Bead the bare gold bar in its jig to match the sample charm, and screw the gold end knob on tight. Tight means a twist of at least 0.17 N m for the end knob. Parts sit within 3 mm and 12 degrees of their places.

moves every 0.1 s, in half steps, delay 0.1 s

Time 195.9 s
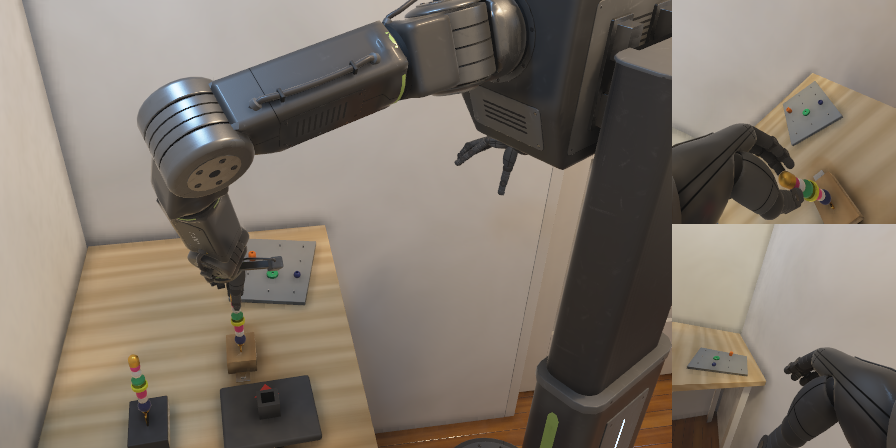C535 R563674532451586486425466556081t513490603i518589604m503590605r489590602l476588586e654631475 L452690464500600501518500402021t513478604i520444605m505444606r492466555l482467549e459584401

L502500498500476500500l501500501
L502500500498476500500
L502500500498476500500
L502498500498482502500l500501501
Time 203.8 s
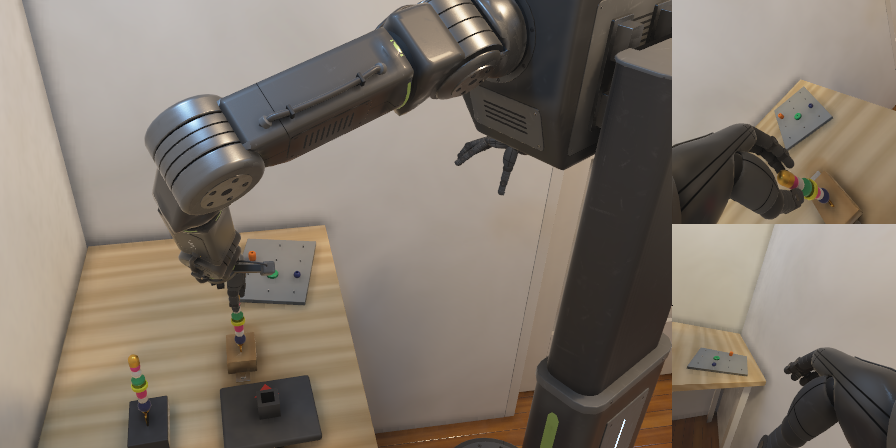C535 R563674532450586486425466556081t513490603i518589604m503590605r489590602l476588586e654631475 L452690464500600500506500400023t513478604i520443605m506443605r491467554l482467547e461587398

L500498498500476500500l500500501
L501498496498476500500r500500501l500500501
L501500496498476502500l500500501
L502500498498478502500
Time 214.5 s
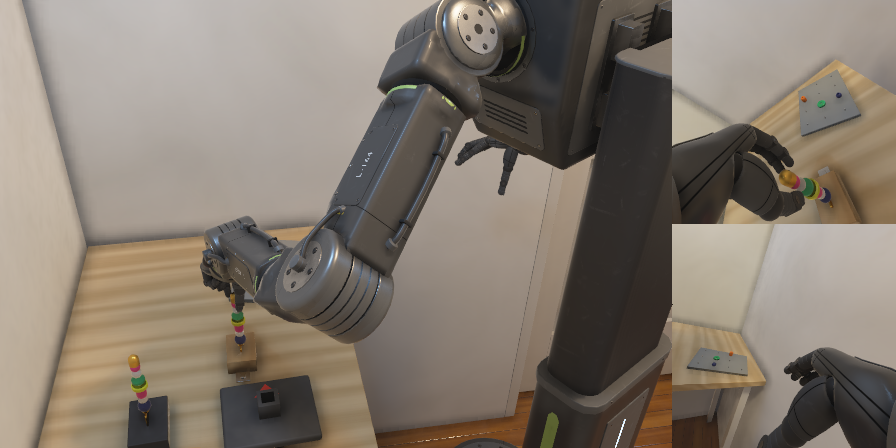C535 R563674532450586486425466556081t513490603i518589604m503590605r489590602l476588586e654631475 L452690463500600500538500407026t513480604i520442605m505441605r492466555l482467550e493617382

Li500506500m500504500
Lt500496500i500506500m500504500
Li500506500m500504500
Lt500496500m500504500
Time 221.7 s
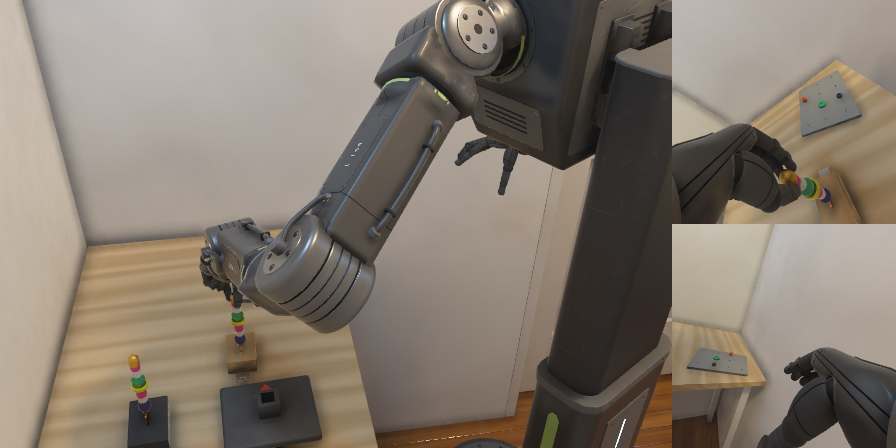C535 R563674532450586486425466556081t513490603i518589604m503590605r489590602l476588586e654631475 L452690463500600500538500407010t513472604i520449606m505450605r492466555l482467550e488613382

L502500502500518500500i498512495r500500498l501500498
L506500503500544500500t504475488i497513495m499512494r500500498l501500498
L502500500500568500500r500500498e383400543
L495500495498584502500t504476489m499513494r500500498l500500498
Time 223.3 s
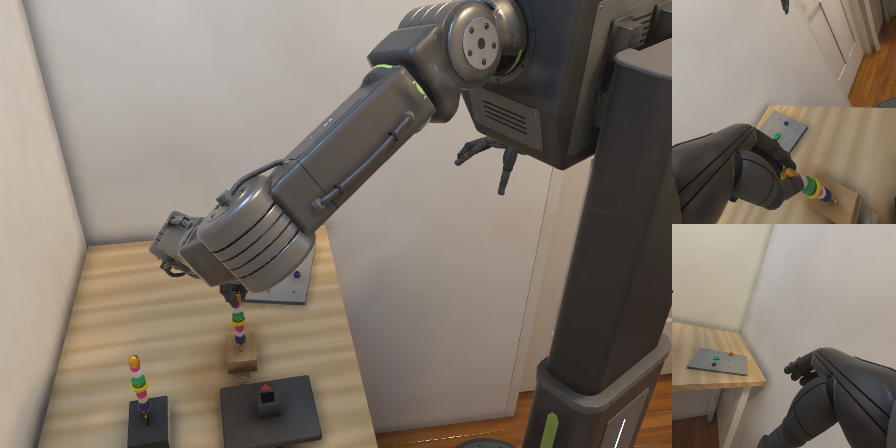C535 R563674532451586486425466556081t513490603i518589604m503590605r489590602l476588586e654631475 L451690463500600500463500407006t519470604i520448606m505454604r491465547l482465543e474607391

L502500500500478500500t499501500i499498500m500498500
L502500500500480502500t499502500i499498500m500497500
Lt498506500i500494500m500492500r500500501l500500501
L504500501500494500500t495510500i500494499m500487500r500501504l501502502
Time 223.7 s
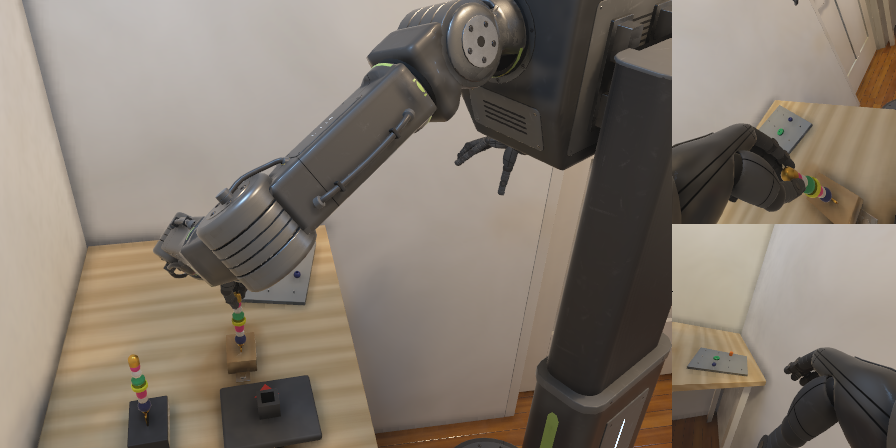C535 R563674532451586486425466556081t513490603i518589604m503590605r489590602l476588586e654631475 L451690463500600500471500404011t519472604i519445606m505451604r491465547l482465543e474605390

Lm500490501r500501503l500502504
L502500500t496504501i500499500m501496501r500501505l500501503
hold
Lt498496500i501502500m500502500r500500504l501500504
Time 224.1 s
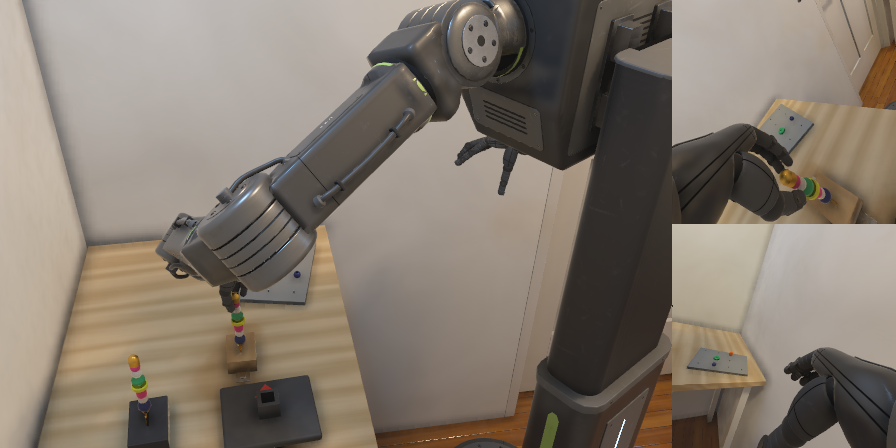C535 R563674532451586486425466556081t513490603i518589604m503590605r489590602l476588586e654631475 L452690463500600500473500404028t514481605i519440605m505440605r491466552l482467546e474605389

Lt499493500i501506500m500505500
hold
Lt500495500i500506500m500505500
Lt500495500i500506500m500505500
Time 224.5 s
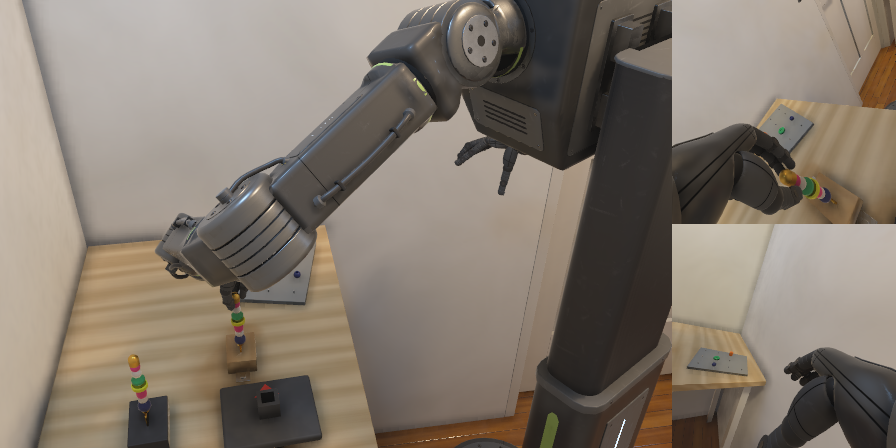C535 R563674532451586486425466556081t513490603i518589604m503590605r489590602l476588586e654631475 L451690463500600500473500404017t513475605i520446606m505445605r491466555l482467550e474605389

Lt500495500i500506500m500505500
Lt500498500m500505500
Lt500491497i499505498m500503499
Lt502479491i498510496m499507496r500500498l500500498
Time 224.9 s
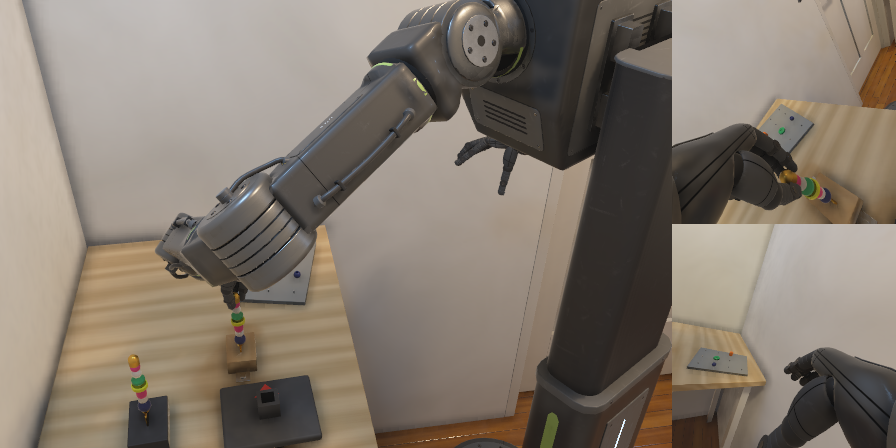C535 R563674532450586486425466556081t513490603i518589604m503590605r489590602l476588586e654631475 L451690463500600500473500404011t513473605i521450606m505449606r491466555l482467550e474605389

Lt503472487i497512494m499510494
L502498500500508502500t503476489i497512495r500500497l501500498
L502498500500542502500t503476488i497513494m500513493l501500498
L502498500500580502500t502478489i498511495r500500498
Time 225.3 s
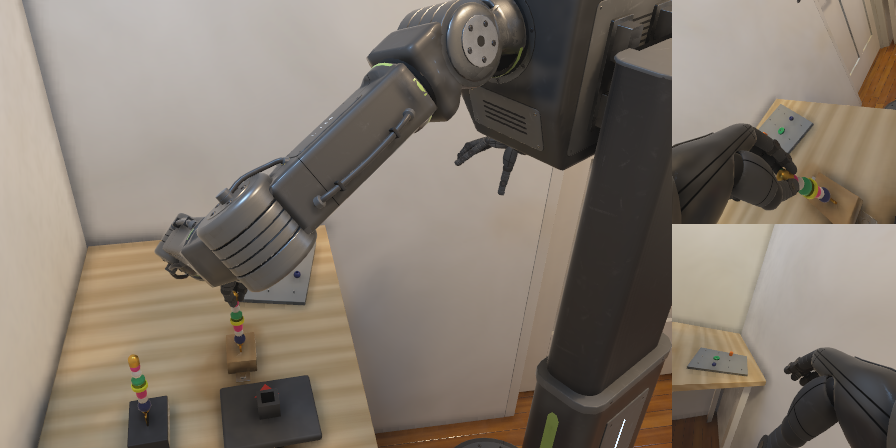C535 R563674532451586486425466556081t513490603i518589604m503590605r489590602l476588586e654631475 L451690463500600500471500404005t514468603i520452605m504448605r491466553l482467548e474605390

L500498502500610500500t500481491i498509496r500500498l500500498
L499498504500616498500t499478489i497511495r500500498l500500498
L499496504500588498500t498475487i497513494m499514493r500500498
L500496502500554498500t496473485i497515493m499514493r500500498l500499498
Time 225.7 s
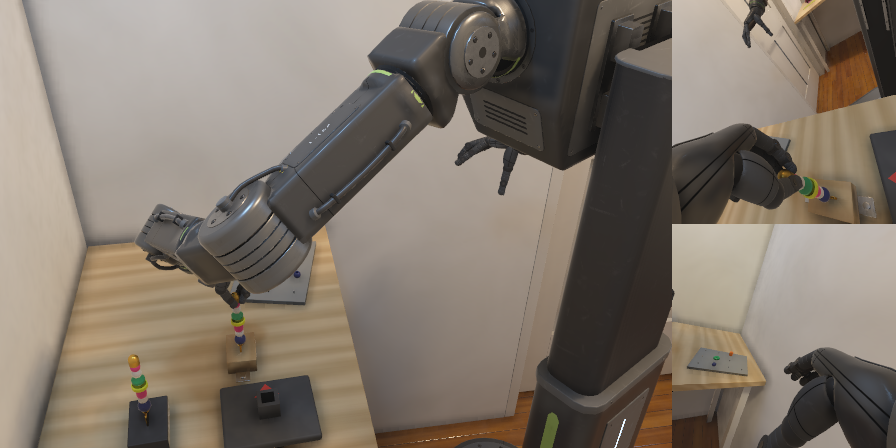C535 R563674532451586486425466556081t513490603i518589604m503590605r489590602l476588586e654631475 L451690463500600500427500431003t519467603i520452605m505451604r492466551l482467545e472611396

Lr500499498
Lt493480489i497512495m503515491r500499498
Lt497480489m504512494l500499499
Lt496482490i496511495m504511494r500499499
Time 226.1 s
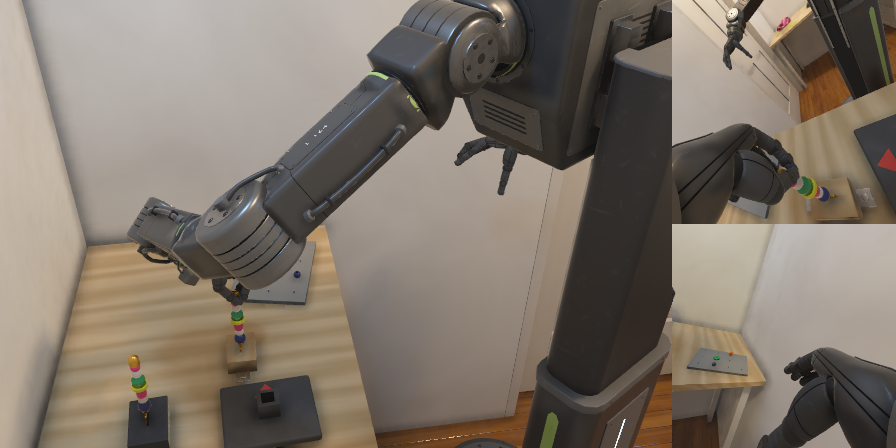C535 R563674532451586486425466556081t513490603i518589604m503590605r489590602l476588586e654631475 L451690463500600501417501444000t521460601i522455604m502452604r492465548l482466544e471614401

Lt494488494i496508497m502509496r500499499
hold
L506498499t492496499i497506498m501506498r500499499l500499499
L513498496t491497499
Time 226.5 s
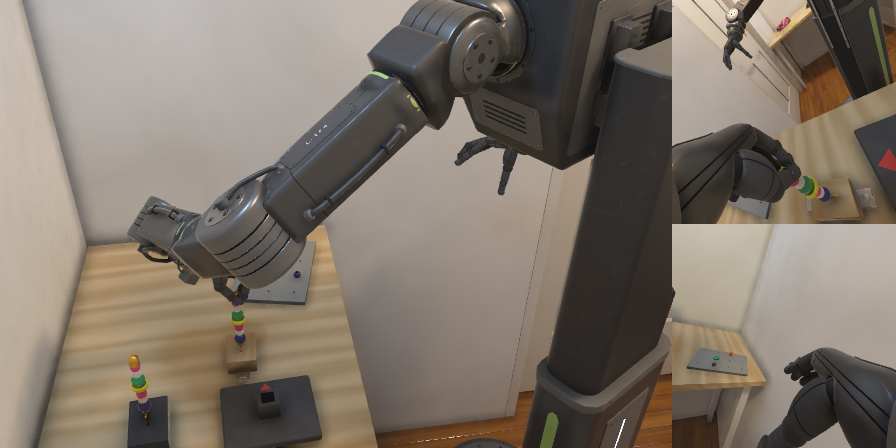C535 R563674533451586486425466556081t513490603i518589604m503590605r489590602l476588586e654631475 L451690464500600501417501444000t523459600i521454605m504451604r492465547l482465543e471614401

L523498494i497505498
L530498493t492496499m501506498
L530496493t495497499
Lt497498499m500502499
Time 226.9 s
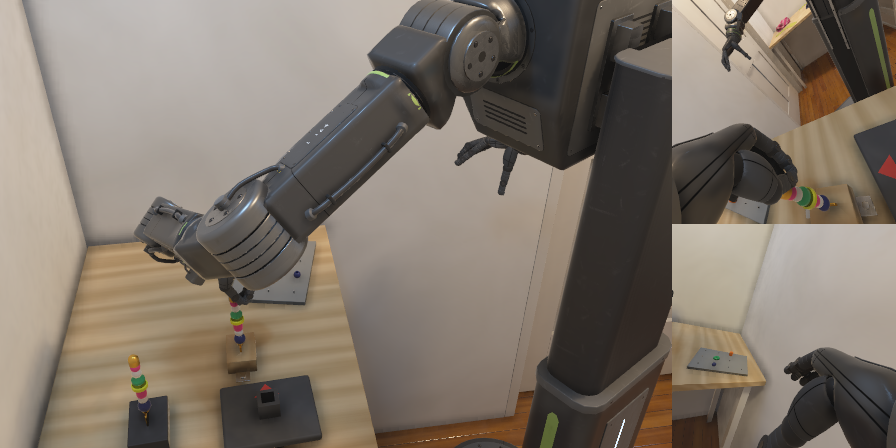C535 R563674532450586486425466556081t513490603i518589604m503590605r489590602l476588586e654631475 L454690463500600500417501444000t516461602i519454605m505455604r492464547l481464542e471613399

Lt497508503i501498501m501497502r500502509l501503508
hold
Lt499506502
hold
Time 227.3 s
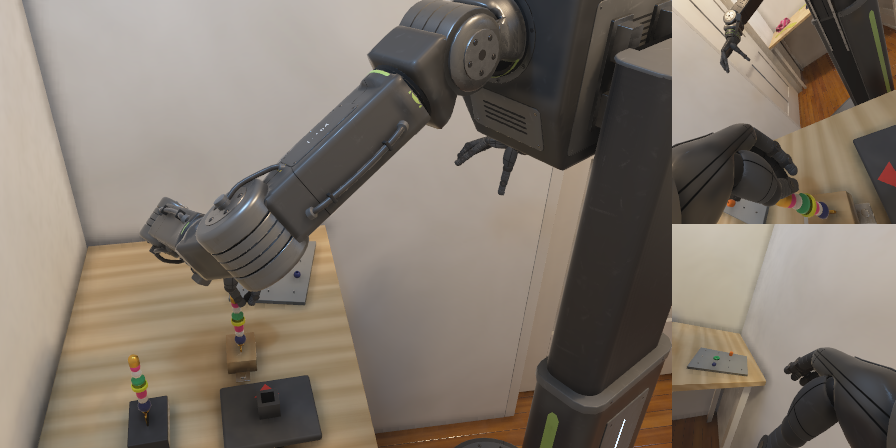C535 R563674532451586486425466556081t513490603i518589604m503590605r489590602l476588586e654631475 L456690462500600500417501444002t513468605i520453605m505453605r492466555l482467549e471612398

hold
L502498500500500502500
hold
L502490500
L502480500
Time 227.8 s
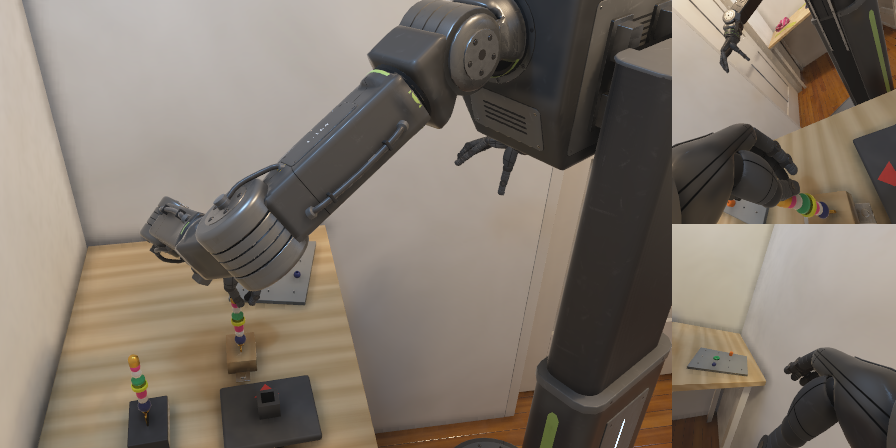C535 R563674532451586486425466556081t513490603i518589604m503590605r489590602l476588586e654631475 L456690462500600500417500444004t513469605i520453605m505453605r492466556l482467550e471612398

L496468501
L489462502
L479466507
L472476510
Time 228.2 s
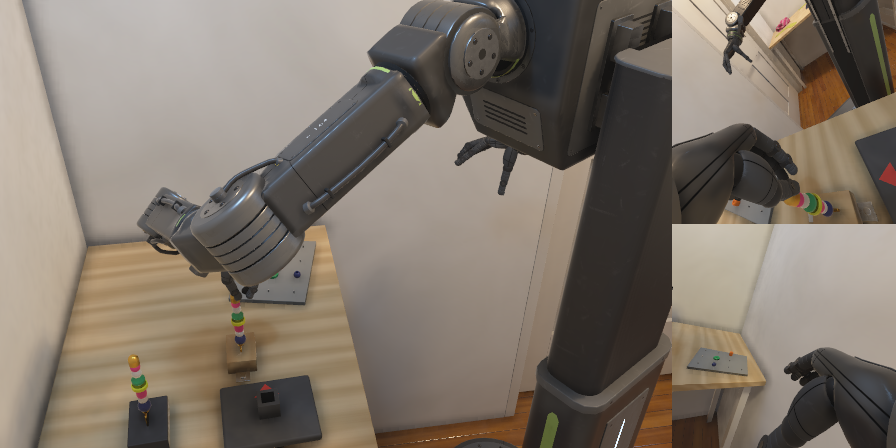C535 R563674532450586486425466556081t513490603i518589604m503590605r489590602l476588586e654631475 L455685462499600500417500444004t513469605i520453605m505453605r492466556l482467550e470609397

L474486508
hold
hold
hold
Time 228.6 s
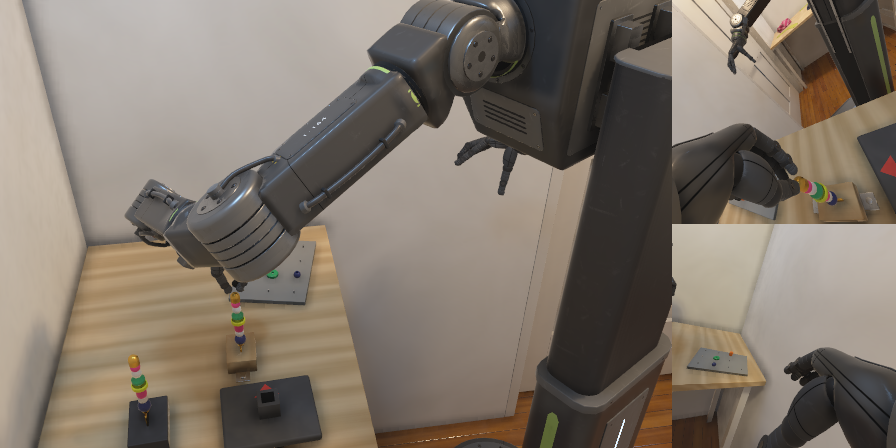C535 R563674532451586486425466556081t513490603i518589604m503590605r489590602l476588586e654631475 L451683463500600500417500444004t513469605i520453605m505453605r492466556l482467550e469609398

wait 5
L504498501
hold
hold
hold
L502488500t500502500i500498500m500498500
L500476500t500508500i500492500m500492500
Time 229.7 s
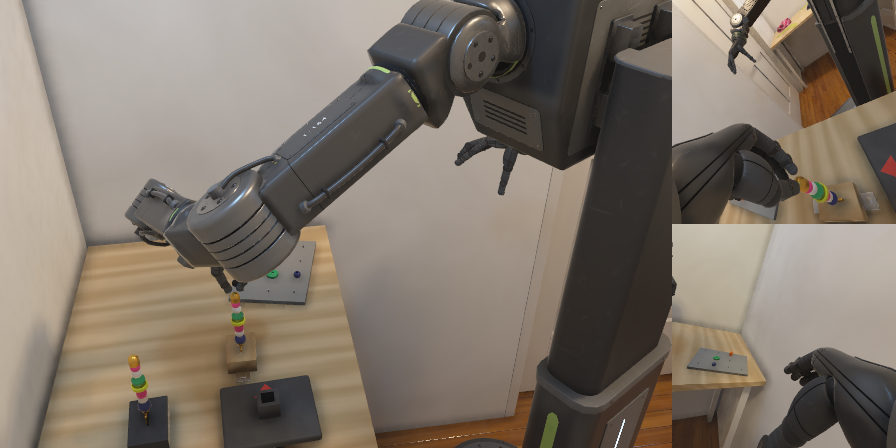C535 R563674532451586486425466556081t513490603i518589604m503590605r489590602l476588586e654631475 L451683464500600500417500444004t513469605i520453605m505453605r492466556l482467550e469609398

L494458499498496498500t500512500i500488500m500488500e487468492
L486448500498492498500
L477448502497480493500
L471454501494468489500
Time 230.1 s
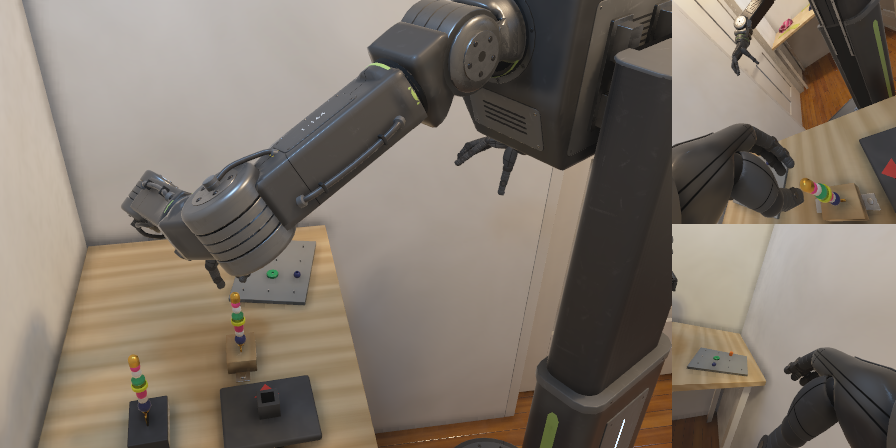C535 R563674532451586486425466556081t513490603i518589604m503590605r489590602l476588586e654631475 L451678463500600500418500443025t513479605i520442605m506442605r492466556l482467550e468606397

L465464502492458485500
L461470502492454485500
L457474503492454485500
L455478503490452484500
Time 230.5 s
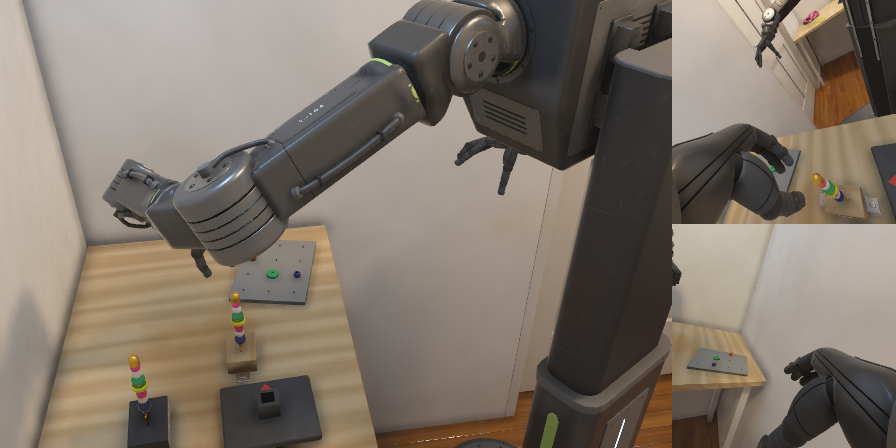C535 R563674532451586486425466556081t513490603i518589604m503590605r489590602l476588586e654632475 L446672464507600497430503429028t513481605i520440605m506440605r492466556l482467550e467603397

L453482502490452484500
L451486502490452484500
L451490502492452485500
L451492502490452484500
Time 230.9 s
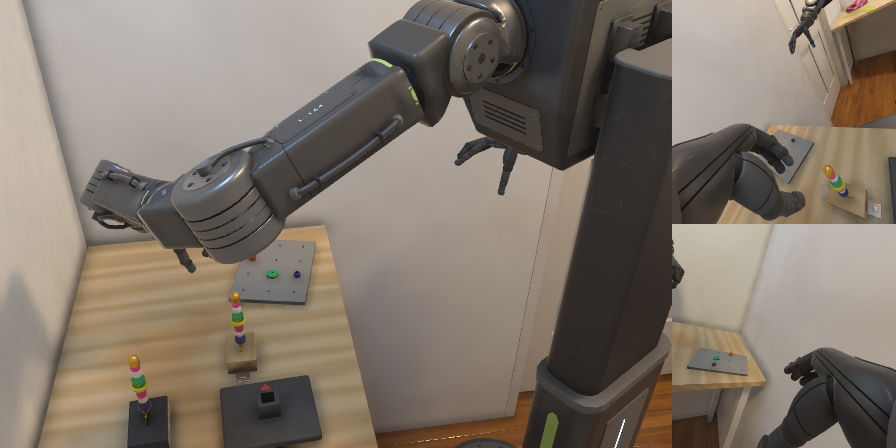C535 R563674532451586486425466556081t513490603i518589604m503590605r489590602l476588586e654631475 L439669464517599495450504413029t513481605i520440605m506440605r492466556l482467550e466603398

L451494502490452484500
L451494500490452486500
L453496500492454487500
L457498501492458488500
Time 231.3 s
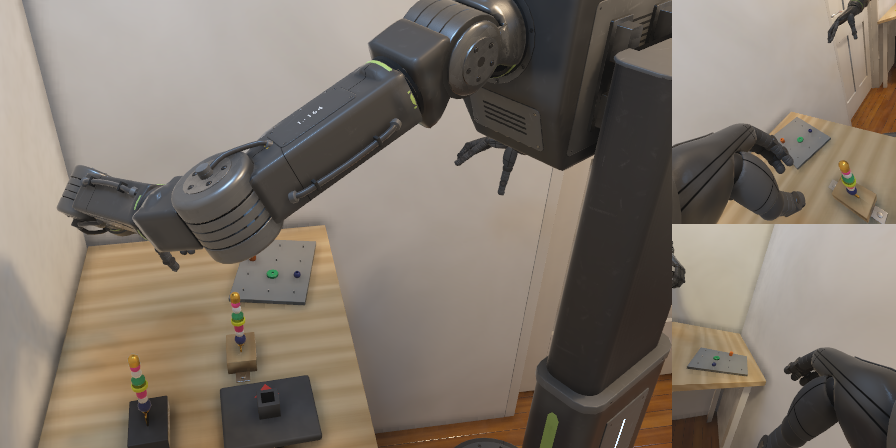C535 R563674532451586486425466556081t513490603i518589604m503590605r489590602l476588586e654631475 L431668464526596496474503403029t513481605i520440605m506440605r492466556l482467550e465604400

L464498500494466489500
L471498501495472491500
L482498501497482495500
hold
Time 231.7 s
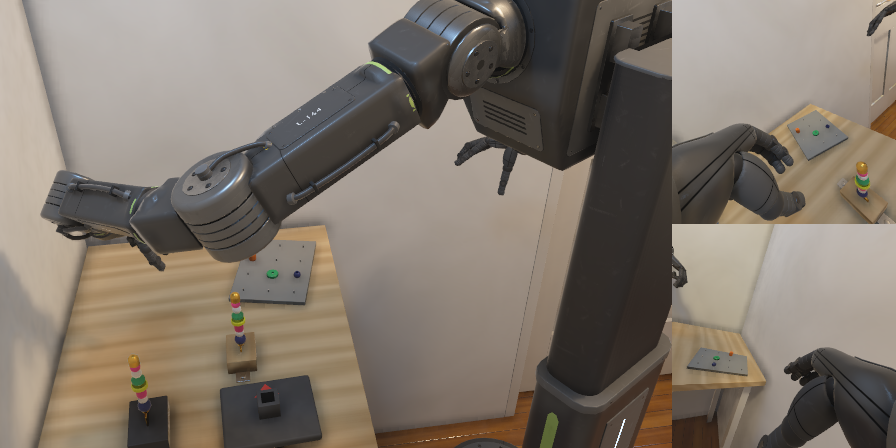C535 R563674532451586486425466556081t513490603i518589604m503590605r489590602l476588586e654631475 L425668464533594499494501400029t513481605i520440605m506440605r492466556l482467550e465606402

hold
hold
hold
hold
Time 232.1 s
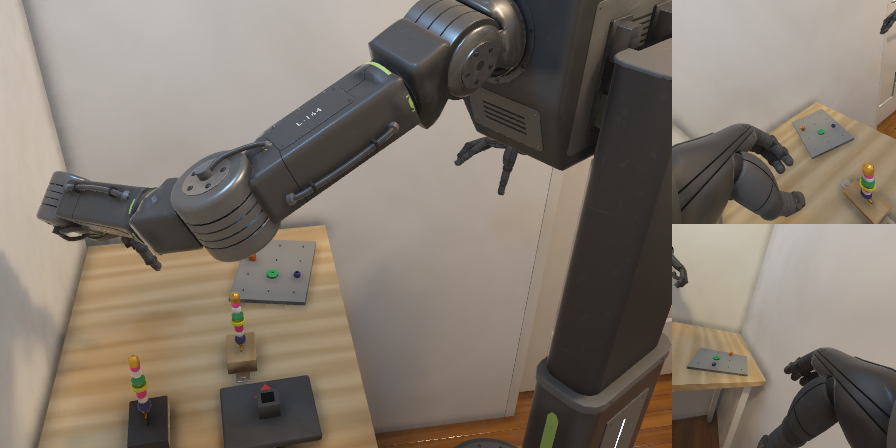C535 R563674532451586486425466556081t513490603i518589604m503590605r489590602l476588586e654631475 L424668464534594500498500400029t513481605i520440605m506440605r492466556l482467550e465606403

hold
hold
hold
hold
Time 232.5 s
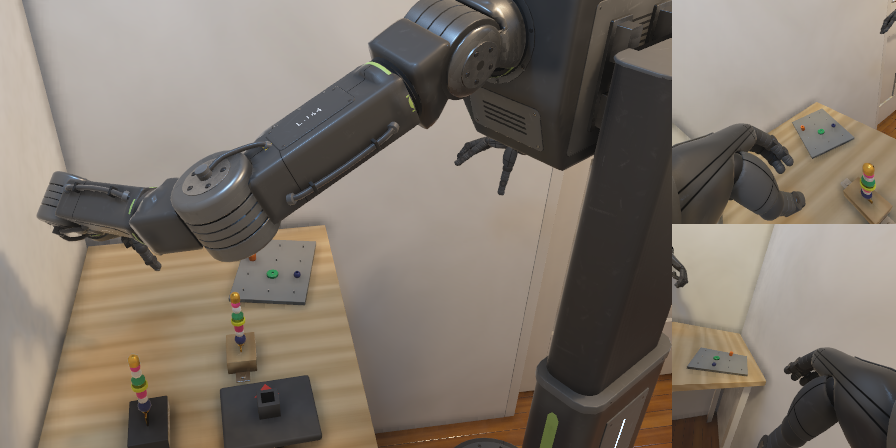C535 R563674532451586486425466556081t513490603i518589604m503590605r489590602l476588586e654632475 L424668464534594500498500400029t513481605i520440605m506440605r492466556l482467550e465606403

hold
hold
hold
hold
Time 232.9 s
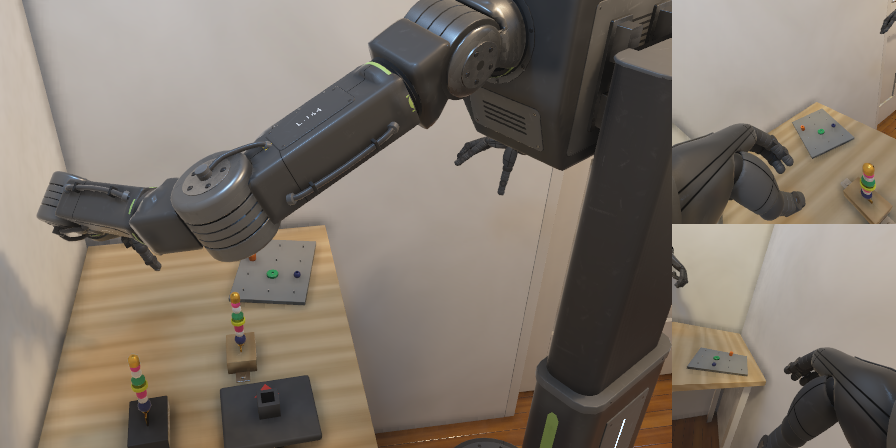C535 R563674532451586486425466556081t513490603i518589604m503590605r489590602l476588586e654632475 L424668464534594500498500400029t513481605i520440605m506440605r492466556l482467550e465606403

done
